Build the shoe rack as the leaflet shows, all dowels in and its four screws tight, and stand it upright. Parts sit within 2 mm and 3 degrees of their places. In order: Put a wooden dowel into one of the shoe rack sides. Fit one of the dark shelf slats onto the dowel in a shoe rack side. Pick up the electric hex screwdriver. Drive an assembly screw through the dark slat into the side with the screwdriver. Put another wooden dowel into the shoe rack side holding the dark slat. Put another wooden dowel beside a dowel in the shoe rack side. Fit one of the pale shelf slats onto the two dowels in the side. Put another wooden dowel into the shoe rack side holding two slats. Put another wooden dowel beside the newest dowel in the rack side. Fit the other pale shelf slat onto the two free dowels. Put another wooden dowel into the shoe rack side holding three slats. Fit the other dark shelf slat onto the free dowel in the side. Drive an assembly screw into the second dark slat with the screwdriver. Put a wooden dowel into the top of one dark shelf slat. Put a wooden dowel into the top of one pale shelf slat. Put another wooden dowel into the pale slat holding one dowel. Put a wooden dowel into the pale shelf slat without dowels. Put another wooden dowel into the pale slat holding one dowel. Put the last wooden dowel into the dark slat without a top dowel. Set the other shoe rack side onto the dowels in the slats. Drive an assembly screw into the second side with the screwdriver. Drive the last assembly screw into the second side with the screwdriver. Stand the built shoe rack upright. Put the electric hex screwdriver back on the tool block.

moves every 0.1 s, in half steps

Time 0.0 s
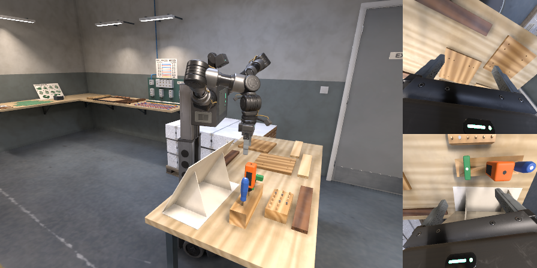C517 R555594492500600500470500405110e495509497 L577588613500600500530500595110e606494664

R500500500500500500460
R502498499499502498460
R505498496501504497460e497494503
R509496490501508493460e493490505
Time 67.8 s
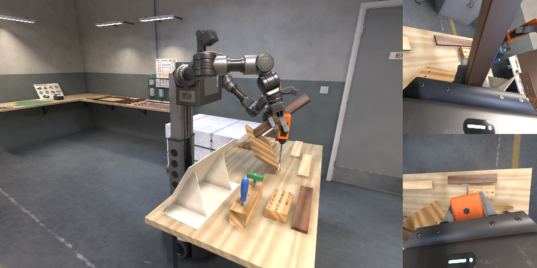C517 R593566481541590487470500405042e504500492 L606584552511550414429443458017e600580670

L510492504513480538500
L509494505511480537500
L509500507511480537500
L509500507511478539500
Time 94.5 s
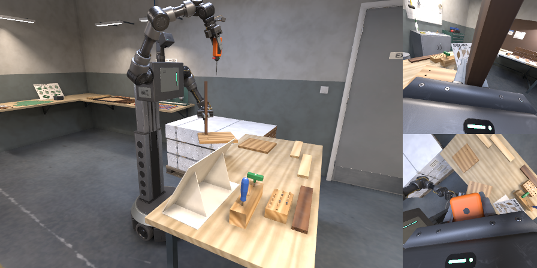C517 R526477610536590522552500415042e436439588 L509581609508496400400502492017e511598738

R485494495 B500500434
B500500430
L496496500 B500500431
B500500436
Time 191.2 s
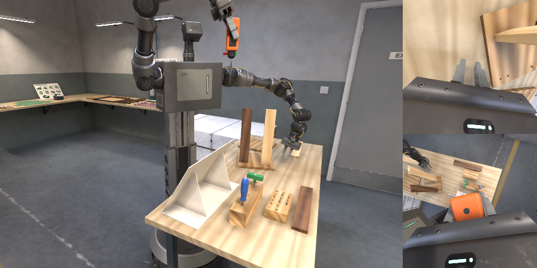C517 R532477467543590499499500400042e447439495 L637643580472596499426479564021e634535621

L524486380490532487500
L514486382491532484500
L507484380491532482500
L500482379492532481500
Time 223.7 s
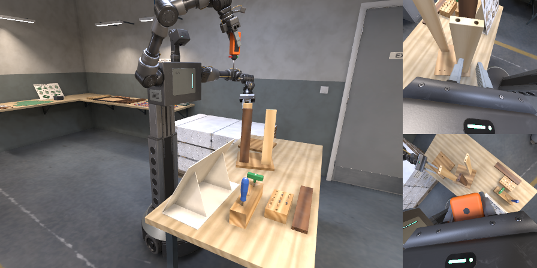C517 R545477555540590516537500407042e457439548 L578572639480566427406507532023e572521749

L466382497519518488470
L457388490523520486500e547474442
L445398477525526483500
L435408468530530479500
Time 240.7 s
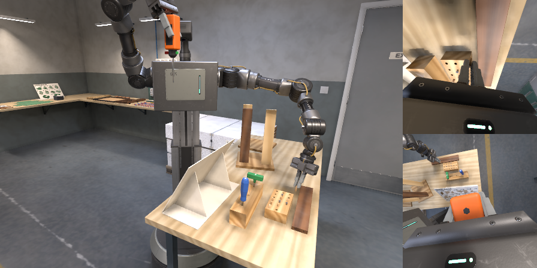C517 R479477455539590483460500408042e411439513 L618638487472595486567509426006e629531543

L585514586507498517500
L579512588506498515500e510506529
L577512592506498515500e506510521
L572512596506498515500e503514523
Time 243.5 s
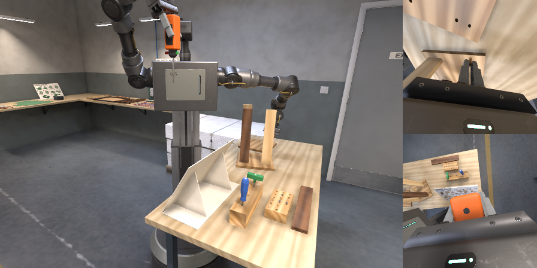C517 R479477455539590483460500408042e411439513 L620637629474595483587516452006e634530597

L402490562494486479500
L405496532495482476500e472546563
L414506501495480476500e472536559
L463520457496482484500e492506518
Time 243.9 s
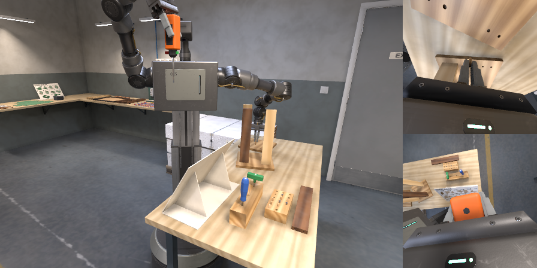C517 R479477455539590483460500408042e411439513 L600636638493597477593498464006e629539608

L514530423498488496500
L545530415500494504500
L550526428500498506500
L543520448502498506500
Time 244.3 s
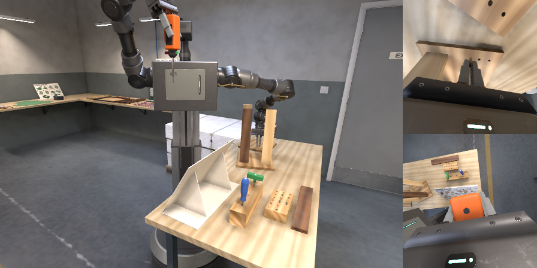C517 R479477454539590483460500408042e411439513 L605641624495597476595497469006e632535602

L529512464
L517506478501500502500
L509504490
L506502493
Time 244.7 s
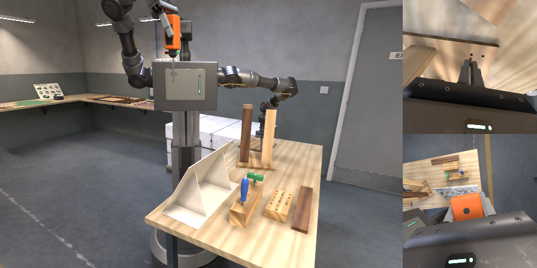C517 R479477455540590483460500408042e411439513 L609643619493597477595499470006e634532598

hold
hold
hold
hold
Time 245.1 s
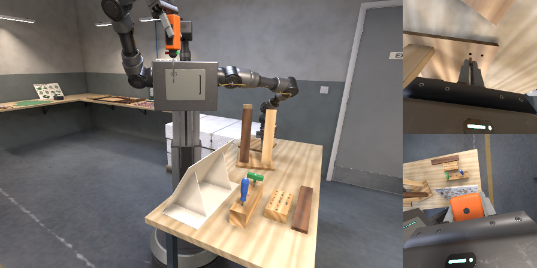C517 R479477455539590483460500408042e411439513 L610644618493597477595499470006e634531597

L499506503
L498510501
L498514501499498503500
L500512500
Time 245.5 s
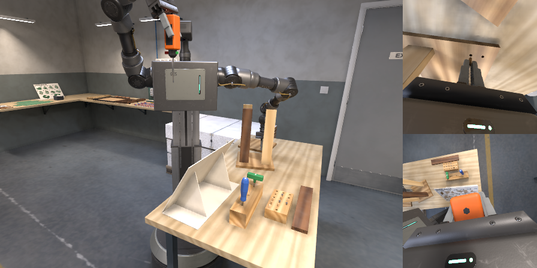C517 R479477455539590483460500408042e411439513 L609645618493597476595500470006e634533598

L501516502
L501516502
L499514503
L498510501
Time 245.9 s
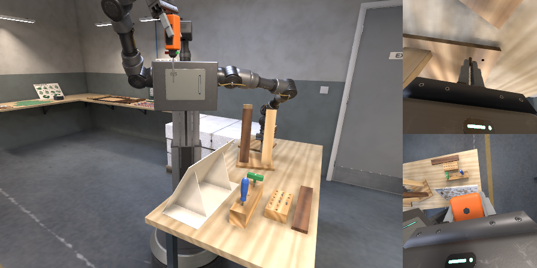C517 R479477455539590483460500408042e411439513 L610648618492597476595500470006e633535599

L498506501
L498506501
L498506501
hold
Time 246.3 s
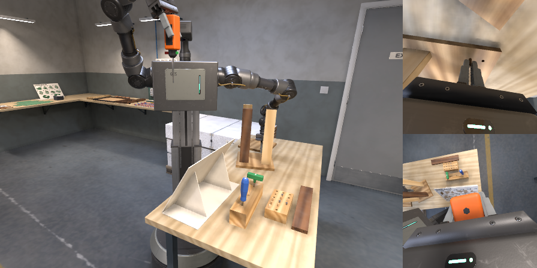C517 R479477455539590483460500408042e411439513 L610649618492597476595500470006e633535599

hold
L498510501
L498514501
L498520501
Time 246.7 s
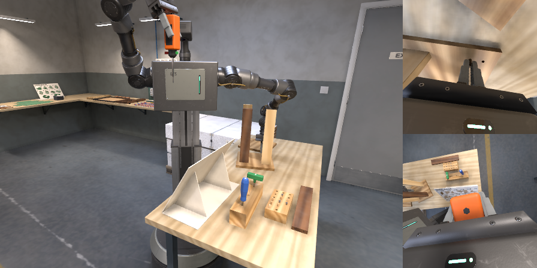C517 R478477455540590483460500408042e411439513 L610650618493597476595500470006e633536599

L498522501
hold
hold
L498516501
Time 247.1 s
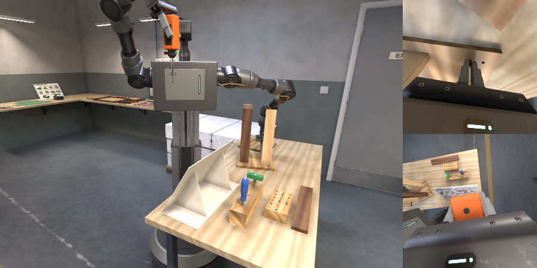C517 R478477455540590483460500408042e411439513 L610651618493597476595500470006e632537600

hold
hold
L499508503
L499502503500500500511
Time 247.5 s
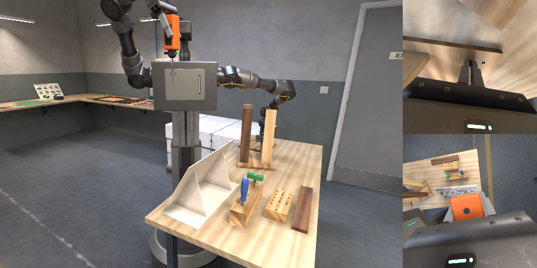C517 R478477454540590483460500408042e411439513 L609651618493597476595500470006e632537600

hold
L499500503
hold
hold
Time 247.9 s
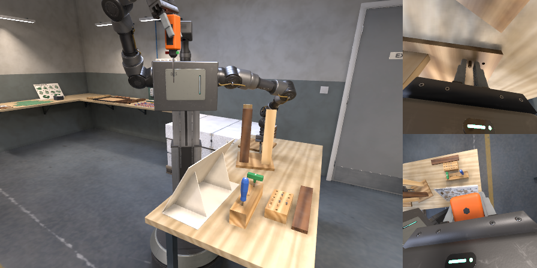C517 R479477455539590483460500408042e411439513 L609651618493597476595500470017e632537600

L499490498
L500482500500500500540
L504464498500504500540
L507454495500510500540
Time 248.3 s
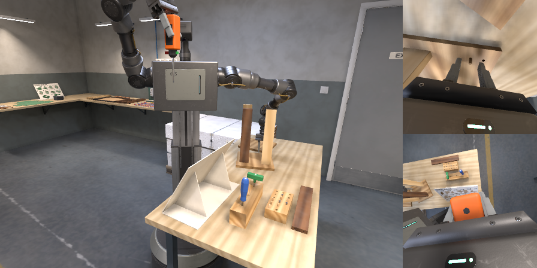C517 R479477455539590483460500408042e411439513 L610648618492597476595500470046e633534599

L518460486500522500532
L527478476500532500500
L534488467498542501500
L535490464498548501500
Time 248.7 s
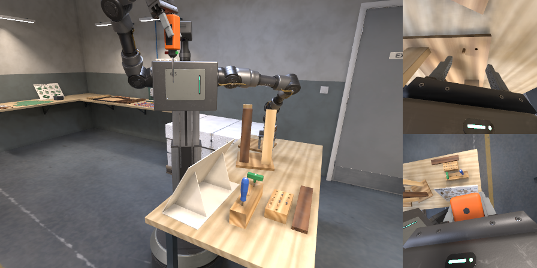C517 R479477455539590483460500408042e411439513 L613642615489597477589500455078e635526593

L536492461496552500500
L534492462496552500500
L531494459497554497500
L527494456497554497500
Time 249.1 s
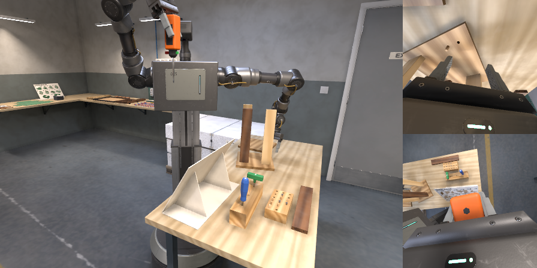C517 R479477455539590483460500408042e411439513 L621640606481596481564498423078e637519588

L522498454495552498500
L522500454495554498500
L520502453497554497500
L517502452497552497500
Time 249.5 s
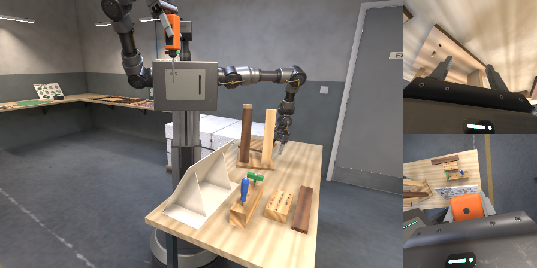C517 R479477455539590483460500408042e411439513 L625640598477596485536494407078e637514585

L514502449494552496500
L511504448494554496500
L508506445494554496500
L506506446494552496500
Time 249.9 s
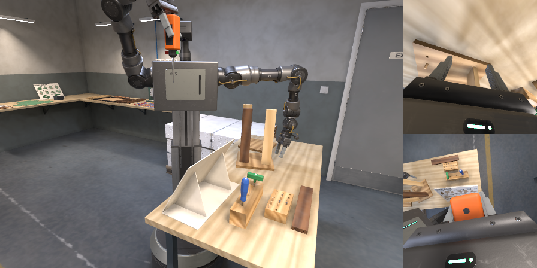C517 R479477455539590483460500408042e411439513 L628641586475596491495490401078e637511583

L502506443492552497500
L500506442494552496500
L498508436493554494500
L497508434493552494500
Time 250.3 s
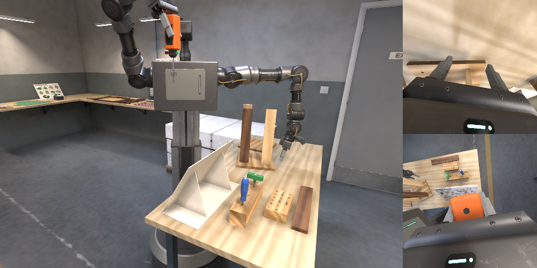C517 R479477455539590483460500408042e411439513 L628643574475597496459486410078e637512581

L493508429491552495500
L490508428493552494500
L489508425493554494500
L487506421493554494500
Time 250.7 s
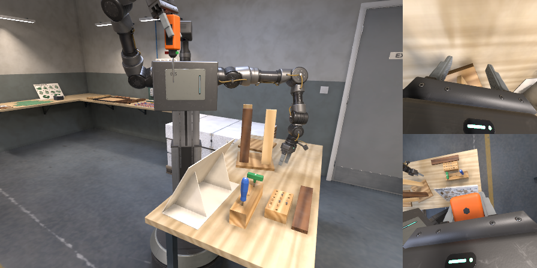C517 R479477455539590483460500408042e411439513 L626644560478598500429484431078e637517582

L487506417493552494500
L484504414493552492500
L483500412493552492500
L483496405494552492500
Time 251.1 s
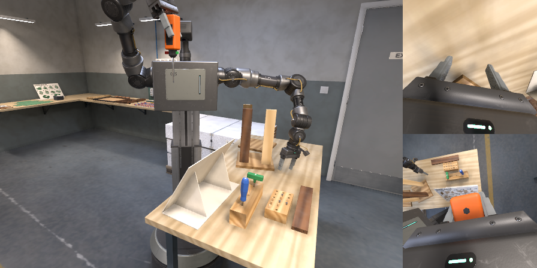C517 R479477455539590483460500408042e411439513 L623645543483599502409485462078e636529581

L482494399494552492500
L482490393494552492500
L484484392494550492500
L486478387494550492500
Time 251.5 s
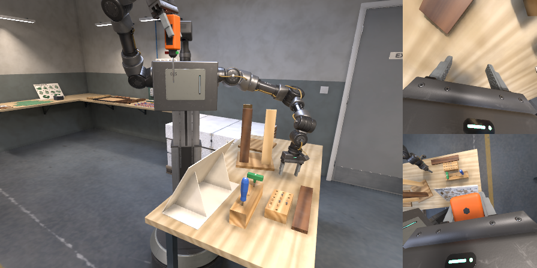C517 R479477455539590483460500408042e411439513 L621643525489599502401489493078e633544573

L490470385496548491500e479530407
L495462383496544491500e481502395
L503452382496540491500e482480393
L510448388497536493500e481470400
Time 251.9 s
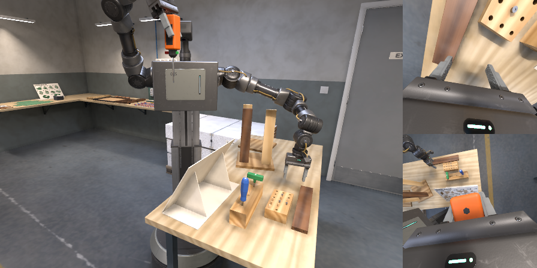C517 R479477455539590483460500408042e411439513 L619637502495600502403495526078e629547554

L516450403498530494500e481464413
L519452421496522495500e485464431
L518462443497514497500e488466449
L516472459497510499500e490472461
